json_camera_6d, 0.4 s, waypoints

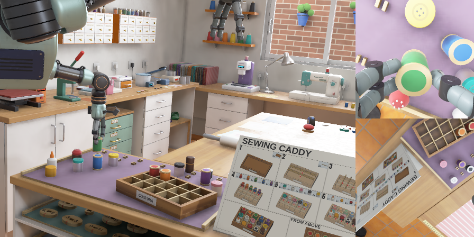R 143 -244 1280, -8 98 21, -36 -22 90, 126, tips 0 -75 146, 12 74 147, -12 74 147. L -322 82 1794, -7 97 22, -6 21 -98, 30, tips 0 25 145, 12 -23 146, -12 -23 147. Base. Camera 1436, 7 -97 -21
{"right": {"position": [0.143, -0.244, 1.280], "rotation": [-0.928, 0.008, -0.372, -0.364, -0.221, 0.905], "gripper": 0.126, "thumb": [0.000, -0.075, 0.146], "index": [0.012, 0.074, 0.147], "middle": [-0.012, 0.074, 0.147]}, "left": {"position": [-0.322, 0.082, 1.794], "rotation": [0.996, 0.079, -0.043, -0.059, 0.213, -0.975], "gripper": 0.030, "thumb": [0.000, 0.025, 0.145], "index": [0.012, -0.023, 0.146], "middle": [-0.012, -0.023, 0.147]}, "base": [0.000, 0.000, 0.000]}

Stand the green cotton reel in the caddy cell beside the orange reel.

{"right": {"position": [0.144, -0.244, 1.280], "rotation": [-0.928, 0.007, -0.372, -0.364, -0.223, 0.904], "gripper": 0.126, "thumb": [0.000, -0.075, 0.146], "index": [0.012, 0.074, 0.147], "middle": [-0.012, 0.074, 0.147]}, "left": {"position": [-0.178, 0.076, 1.710], "rotation": [0.995, 0.082, -0.062, -0.078, 0.206, -0.975], "gripper": 0.016, "thumb": [0.000, 0.016, 0.143], "index": [0.012, -0.017, 0.145], "middle": [-0.012, -0.015, 0.144]}, "base": [0.000, 0.000, 0.000]}
